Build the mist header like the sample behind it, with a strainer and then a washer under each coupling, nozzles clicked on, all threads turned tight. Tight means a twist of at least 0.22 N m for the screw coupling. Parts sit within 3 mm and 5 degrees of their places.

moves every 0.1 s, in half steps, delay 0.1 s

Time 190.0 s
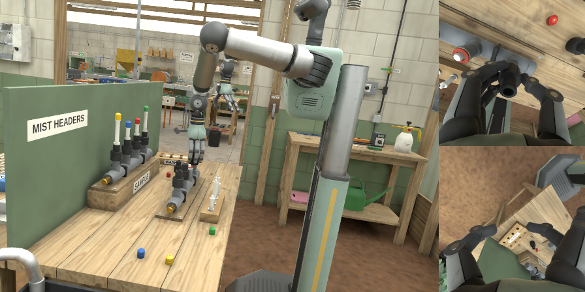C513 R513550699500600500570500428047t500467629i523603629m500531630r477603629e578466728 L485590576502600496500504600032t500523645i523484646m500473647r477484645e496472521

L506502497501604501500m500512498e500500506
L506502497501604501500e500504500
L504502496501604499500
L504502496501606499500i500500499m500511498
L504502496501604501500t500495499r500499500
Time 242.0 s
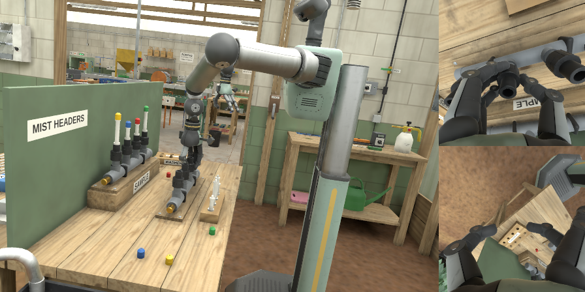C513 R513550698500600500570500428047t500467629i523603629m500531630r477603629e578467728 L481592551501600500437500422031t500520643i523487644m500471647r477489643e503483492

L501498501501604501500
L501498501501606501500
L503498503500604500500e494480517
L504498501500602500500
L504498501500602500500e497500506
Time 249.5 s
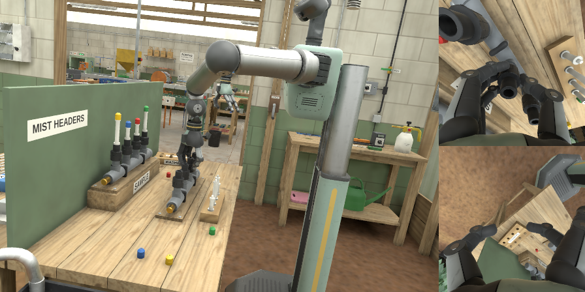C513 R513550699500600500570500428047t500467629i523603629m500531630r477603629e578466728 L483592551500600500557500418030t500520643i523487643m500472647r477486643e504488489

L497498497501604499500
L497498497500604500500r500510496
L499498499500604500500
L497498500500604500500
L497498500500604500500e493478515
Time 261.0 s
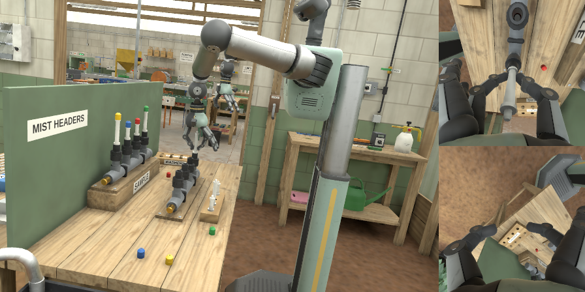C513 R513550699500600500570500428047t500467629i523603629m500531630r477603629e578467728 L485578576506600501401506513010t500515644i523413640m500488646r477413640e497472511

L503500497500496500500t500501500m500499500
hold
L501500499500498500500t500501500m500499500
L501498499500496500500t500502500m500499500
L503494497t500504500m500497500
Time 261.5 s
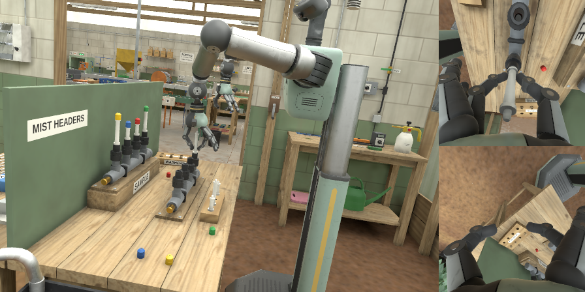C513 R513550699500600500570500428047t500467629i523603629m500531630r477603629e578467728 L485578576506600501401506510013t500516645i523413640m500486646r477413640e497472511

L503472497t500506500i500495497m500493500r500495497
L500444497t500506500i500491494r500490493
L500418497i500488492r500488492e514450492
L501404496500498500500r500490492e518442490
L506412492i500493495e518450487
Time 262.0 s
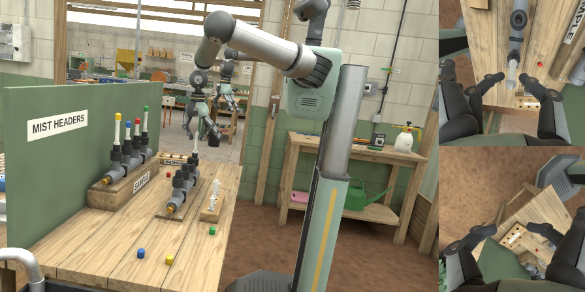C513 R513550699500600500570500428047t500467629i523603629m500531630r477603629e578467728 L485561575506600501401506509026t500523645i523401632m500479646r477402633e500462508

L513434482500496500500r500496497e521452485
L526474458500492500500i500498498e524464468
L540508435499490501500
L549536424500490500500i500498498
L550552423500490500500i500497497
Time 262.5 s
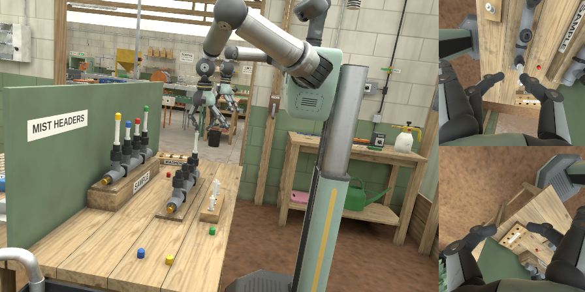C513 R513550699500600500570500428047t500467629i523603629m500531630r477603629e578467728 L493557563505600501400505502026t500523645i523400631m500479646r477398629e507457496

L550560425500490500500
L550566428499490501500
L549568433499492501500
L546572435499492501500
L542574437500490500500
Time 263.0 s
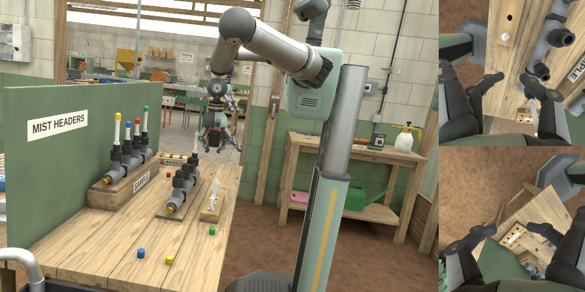C513 R513550699500600500570500428047t500467629i523603629m500531630r477603629e578467728 L506575544504600501400504493026t500523645i523400631m500479646r477398629e512470479

L539574442500490500500e524560451
L529564458499492501500e517558466
L520548472499494501500e511546480
L510524487e506526492
hold
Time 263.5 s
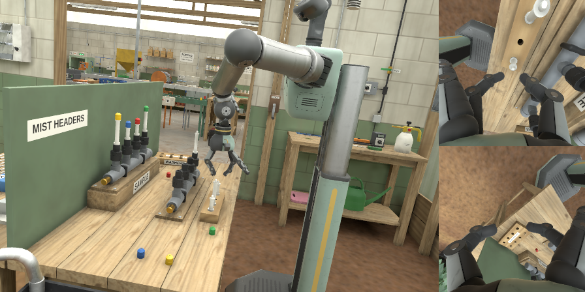C513 R513550698500600500570500428047t500467629i523603629m500531630r477603629e578467728 L512591534504600501401504487026t500523645i523400631m500479646r477398629e517483471

L503500500
hold
L501502499
L499522499
L497544500e493538504
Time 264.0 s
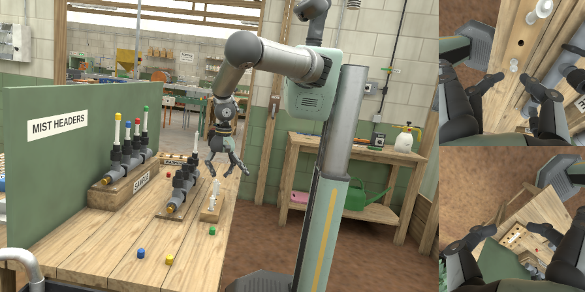C513 R513550698500600500570500428047t500467629i523603629m500531630r477603629e578467728 L512593534504600500401504487026t500523645i523400631m500479646r477398629e516484471

L500556500e496550501
Re499494499 L501556501501500501500
L503540500
L503524500
L501512499
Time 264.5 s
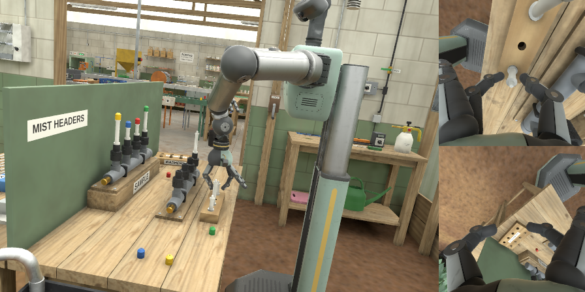C513 R513550698500600500570500428047t500467629i523603629m500531630r477603629e578466728 L512605534503600500401503487026t500523645i523400631m500479646r477398629e515493472

L501504499
hold
hold
L503498497500502500500t500499500i500498498m500501500
L504498496t500495500m500504500
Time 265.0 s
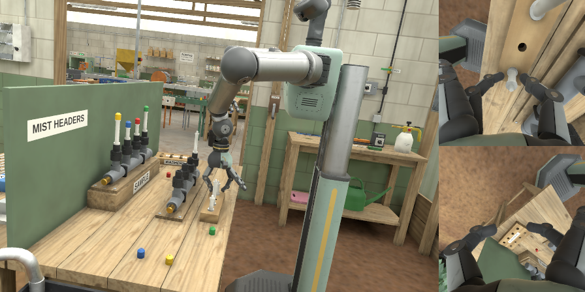C513 R513550698500600500570500428047t500467629i523603629m500531630r477603629e578466728 L512606534503600501401503488026t500523645i523400631m500479646r477398629e515493472

L503498497500502500500
L501498499500504500500m500504500
L501498499500504500500t500495500m500504500
L503500500500504500500m500504500
Lt500497499m500505498
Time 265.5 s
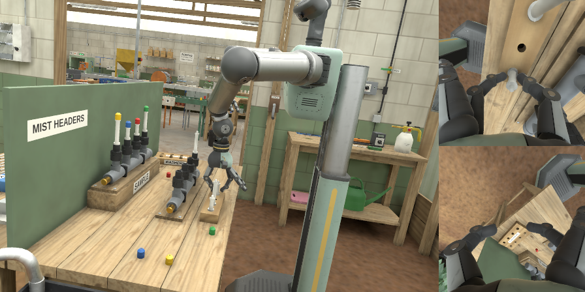C513 R513550698500600500570500428047t500467629i523603629m500531630r477603629e578466728 L512606534504600500400504491014t500517645i523400632m500485646r477398629e515493472

L501496499500502500500t500499500m500501500
L501480499t500499500m500502500
L500458500t500493498i500499499m500509497r500502502
L493434504t500488496i500502502m500517493r500505504
L483414508t500487494i500506504m500519491r500506505
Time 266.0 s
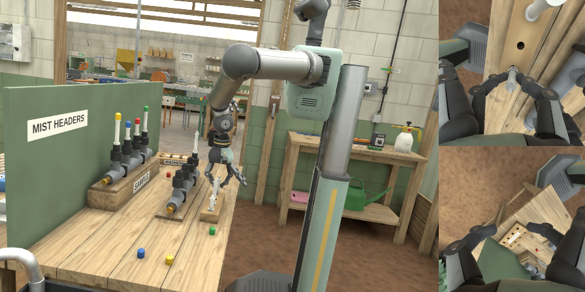C513 R513550698500600500570500428047t500467629i523603629m500531630r477603629e578466728 L511597535504600501400504492009t500514644i523402633m500488646r477399631e516489471

L466408519500498500500t500488495i500507505m500518492r500506505
L452412531t500489496i500506505m500516493r500506505
L440420539499496499500t500490496i500507504r500506505e473448538
L433428543i500507504m500515494r500506504e468438553
L426436547499498501500t500491496i500506504m500514494r500504503e468436559
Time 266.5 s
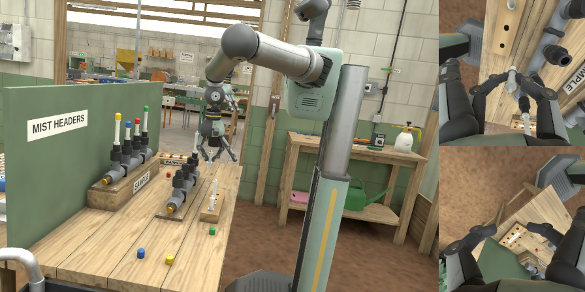C513 R513550698500600500570500428047t500467629i523603629m500531630r477603629e578466728 L498575543504600501401504489008t500514644i523412640m500488646r477409638e512475478

L426444547499498501500t500491497i500507504r500503502e471452559
L439464540500496500500t500492497m500513495r500504502e476476549
L453484532i500503501r500502501e478492541
L476496515i500502501m500512495r500502501
L493498501t500493497i500503501m500511496r500504502
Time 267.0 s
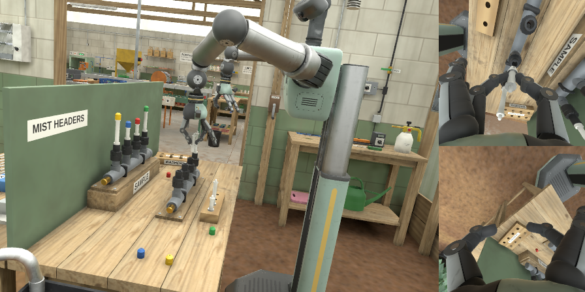C513 R513550699500600500570500428047t500467629i523603629m500531630r477603629e578466728 L482566553504600500401504487008t500514644i523419644m500488646r477413641e506468490

Lm500510496
L503498497501500501500r500504502
L503502497t500494498i500501501m500509497r500504502
L501518496503500497500
L500534494503500494500i500501500r500503501
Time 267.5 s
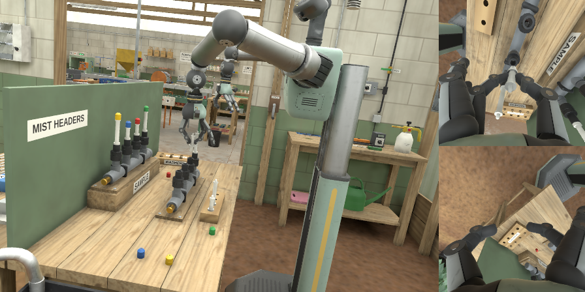C513 R513550699500600500570500428047t500467629i523603629m500531630r477603629e578466728 L482568553504600501401505487009t500514645i523421645m500487646r477419644e506469489

L500534494t500495498m500509497
L501524496i500500499m500507497r500502500
L503520497t500496499i500497499r500499500
L503520500i500495498m500506498r500497499
L501520499t500497499i500494498r500495498
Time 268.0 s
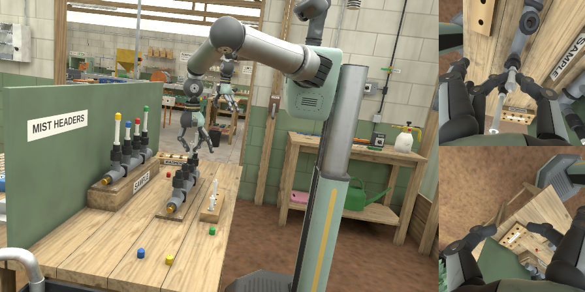C513 R513550698500600500570500428047t500467629i523603629m500531630r477603629e578466728 L482575552506600502401506487009t500515645i523420644m500487646r477419644e505473489

L500518497t500496498i500496498
L501512499i500496498m500505498r500496498
Lt500497499i500497498r500496498
Li500496498r500496498
L503500497t500495498i500499499m500510496r500499499
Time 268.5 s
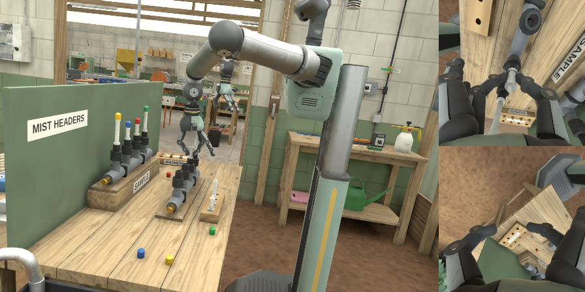C513 R513550698500600500570500428047t500467629i523603629m500531630r477603629e578466728 L482578552506600502401506487010t500514645i523414641m500487646r477414641e504475490

Li500501501m500509497r500501500
L501500499501498499500t500498499i500502501m500503499
Lt500501500i500501500m500499500
L503500497500496500500m500499500
Lt500501500m500499500r500499500
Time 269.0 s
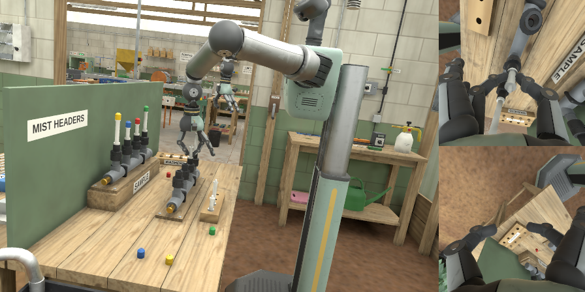C513 R513550698500600500570500428047t500467629i523603629m500531630r477603629e578466728 L482578552506600502401507486012t500515645i523415642m500486646r477415641e504475489

L501500499500498500500t500502500i500499500m500499500
L501496499500498500500t500504500m500497500
L501474499t500507500i500494497m500493500r500495497
L503450497i500489493r500490493
L504438496500498500500i500488492r500489492e510464496
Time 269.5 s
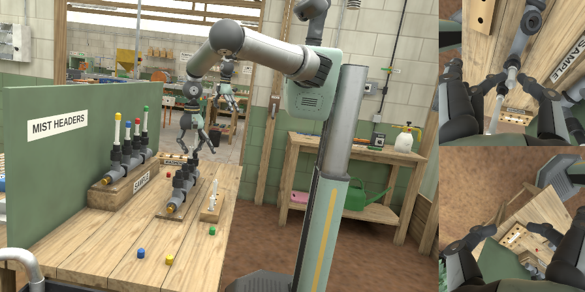C513 R513550699500600500570500428047t500467629i523603629m500531630r477603629e578466728 L482573552507600502401507484022t500521645i523409639m500481646r477410639e505473488

L506440492i500491493r500490492e513462493
L514460469499498501500i500495495r500492494
L525482445500496503500t500501500i500496497
L535502421r500497497
L542516408500496500500i500493494
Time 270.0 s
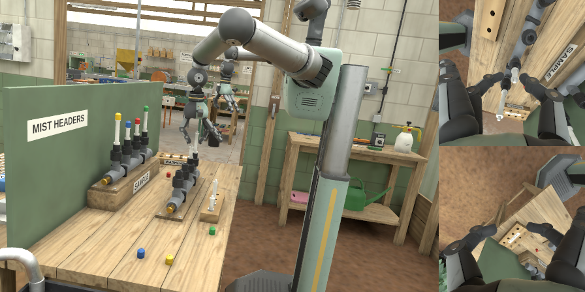C513 R513550699500600500570500428047t500467629i523603629m500531630r477603629e578466728 L487565542505600503402506482027t500523645i523402633m500479646r477398630e514468477

L543522407499496501500i500496496r500499499
L542526408499496501500i500497497
L540530413
L540536416499496501500e567530443
L537542418e570530445
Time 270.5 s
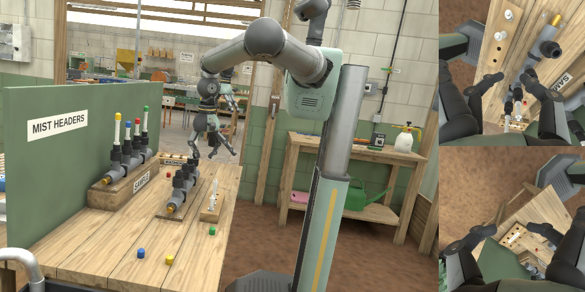C513 R513550698500600500570500428047t500467629i523603629m500531630r477603629e578466728 L498573517504600502403504478027t500523645i523398629m500479646r477397629e532477458

L537548418499496501500e570538454
L535556424e564536460
L529560435499496501500
L522554454
L514542475
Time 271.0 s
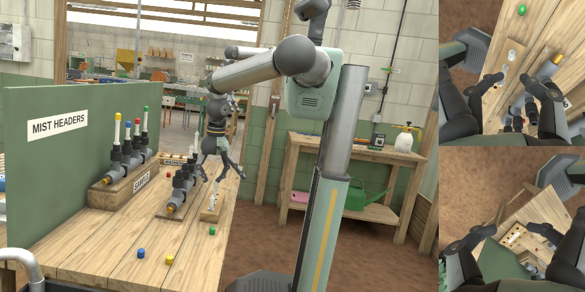C513 R513550698500600500570500428047t500467629i523603629m500531630r477603629e578466728 L507588498503600501403504475027t500523645i523398629m500478646r477397629e548486448

L506522492
L501506499
hold
L503498500500498500500
hold
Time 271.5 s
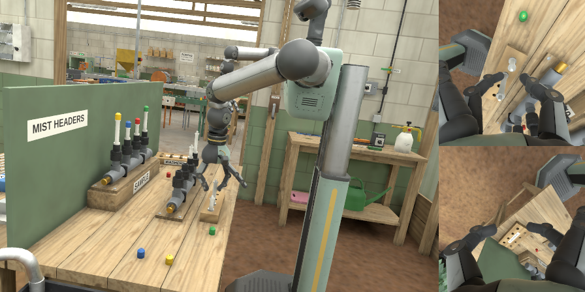C513 R513550698500600500570500428047t500467629i523603629m500531630r477603629e578466728 L507591497503600501403503474027t500523645i523398629m500478646r477397629e549487448

hold
hold
hold
L501498501
L500498503
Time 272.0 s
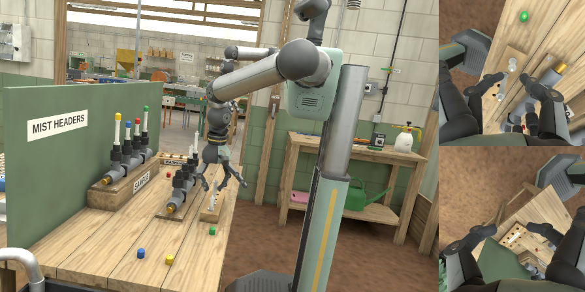C513 R513550698500600500570500428047t500467629i523603629m500531630r477603629e578466728 L507591497503600501403504474027t500523645i523398629m500478646r477397629e549487448

hold
hold
hold
Re494498497 L506520497e500514500
L509542494e496522504
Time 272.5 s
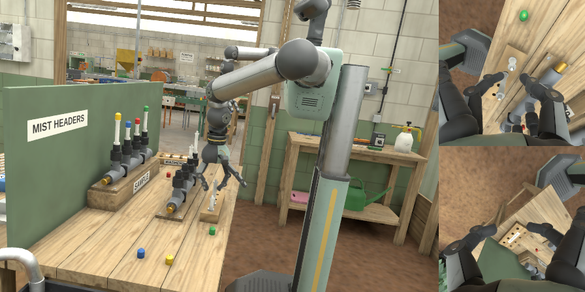C513 R513550698500600500570500428047t500467629i523603629m500531630r477603629e577466728 L507593497503600501403503474027t500523645i523398629m500478646r477397629e548488448

L507556496
L500552500
L501540501
L503526500e496518504
L503512500e501512499
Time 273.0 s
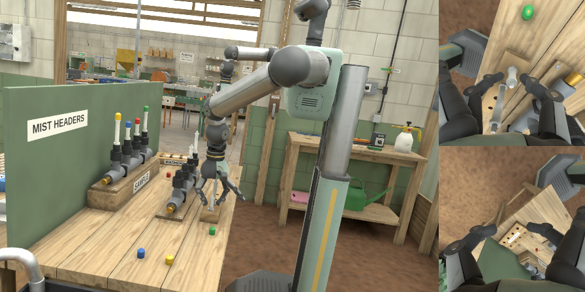C513 R512550698500600500570500428047t500467629i523603629m500531630r477603629e578466728 L507605497503600501403504474027t500523645i523398629m500478646r477397629e545492450

hold
hold
hold
Lt500499500m500501500
L501498499500498500500t500496500m500504500
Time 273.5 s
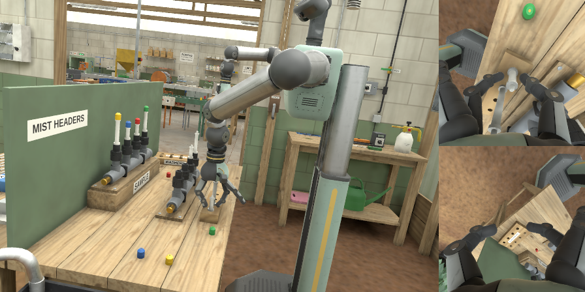C513 R513550698500600500570500428047t500467629i523603629m500531630r477603629e578466728 L508606497503600501403503474027t500523645i523398629m500479646r477397629e545492450

L501498499500496500500
Lt500496500m500504500
L503498500500496500500t500496500m500504500
Lt500496500m500504500
L501500501501496501500t500500501m500501500
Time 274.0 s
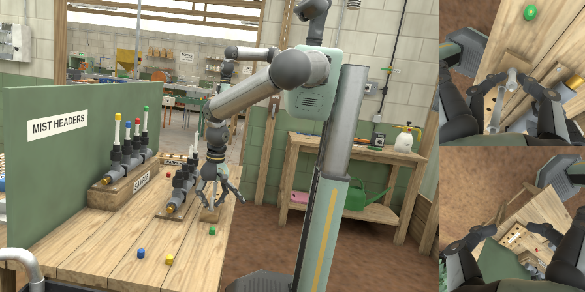C513 R513550698500600500570500428047t500467629i523603629m500531630r477603629e578466728 L508605497503600501404504471016t500518645i523398629m500484646r477397629e546492450

L500496500t500496499i500501501m500506498r500502502
L501478499t500499500i500499500m500501500r500500501
L503458500t500498499m500502499
L499430504t500494498i500503503m500508497r500502501
L491408511499502499500t500489495i500506505m500516493r500505504
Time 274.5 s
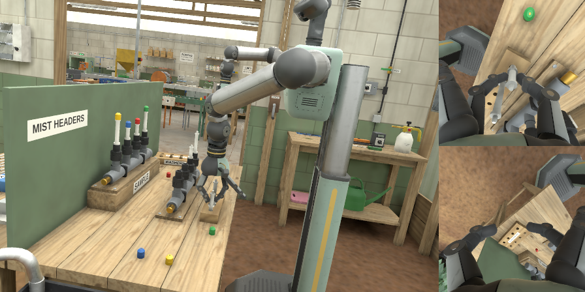C513 R513550698500600500570500428047t500467629i523603629m500531630r477603629e578466728 L507597497503600502405503470011t500516644i523398630m500487645r477399631e549491448

L480402525t500487495i500508506m500518492r500507506
L469404539497502500500i500507506r500506505
L460412551i500506505r500505503e442464529
L451420562500502500500i500507504r500504503e429450539
L447430569i500506504r500503502e422436552
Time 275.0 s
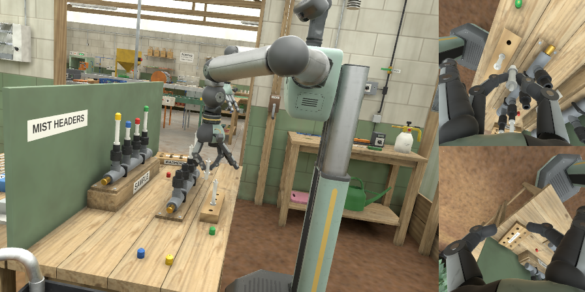C513 R513550698500600500570500428047t500467629i523603629m500531630r477603629e578466728 L497572508502600501404503472008t500514644i523408638m500489645r477409639e539482453

L443442573500502497500i500503502r500505503e417424564
L439458577499504499500r500502501e417434576
L437476579i500497498r500502501e424450577
L453504560501502501500r500503502e444472563
L470520538501502501500e461488546
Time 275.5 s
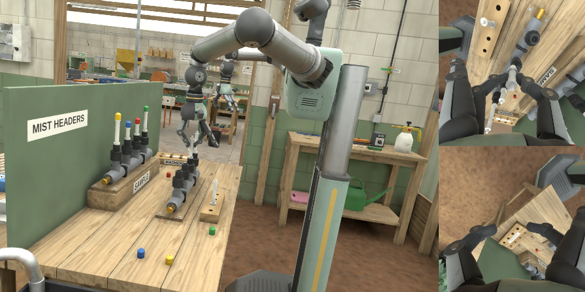C513 R512550699500600500570500428047t500467629i523603629m500531630r477603629e578466728 L481564528503600501404503474008t500514644i523414642m500489645r477413641e519467471

L489518517
Lr500501500
L503500497
hold
Lr500502501
